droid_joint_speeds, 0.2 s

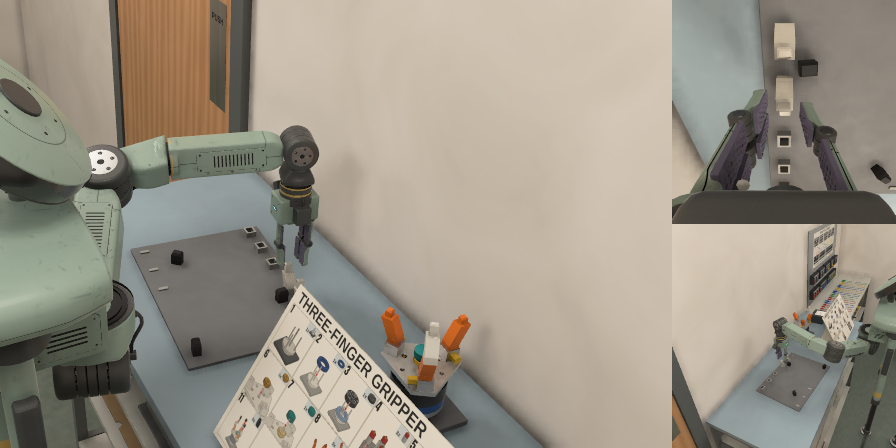R joints -73 110 86 91 70 93 -103, 708 231 95, 0 0 -100, -99 10 0, 32. Torso joints 615. Base. Camera -15 -936 1014, 49 70 -52, 84 -53 9

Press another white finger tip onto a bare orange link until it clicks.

[-0.02, -0.13, 0.13, 0.12, 0.13, -0.16, -0.05, 0.73, 0.000, 0.000, 0.000, 0.00]
